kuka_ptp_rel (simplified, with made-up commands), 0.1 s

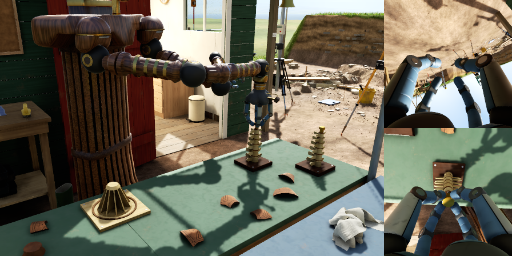R joints -2 84 -88 65 84 -88 -132, 730 185 235, 0 0 -100, -95 -32 0, 23, tips 0 -21 178, 21 0 178, -1 22 178, -21 0 179. L joints 2 65 86 122 -27 -80 -133, 430 852 305, 38 66 -64, -92 34 -20, 48, tips 0 34 179, 34 0 179, 0 -34 179, -34 0 179. Torso joints 397. Base. Camera 1077 -1437 769, -38 87 -33, 92 40 0

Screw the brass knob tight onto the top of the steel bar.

R: PTP_REL {A1 -0.12, A2 -0.08, A3 -0.02, A4 -0.10, A5 -0.06, A6 0.06, A7 0.03}
R: GRIP(7.5)
L: GRIP(48.8)
